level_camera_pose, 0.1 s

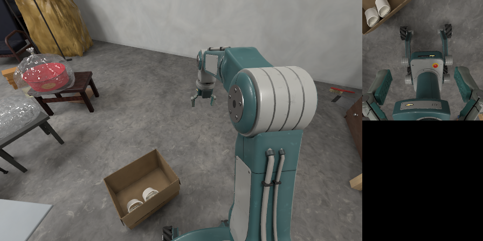R 91 463 539, -1 100 1, 100 1 10, 70. Base. Head -6 46. Camera 1484, 0 72 70, 100 0 0
R523616385499600501600501510070 B500500500 E500500

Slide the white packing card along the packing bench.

B482484432
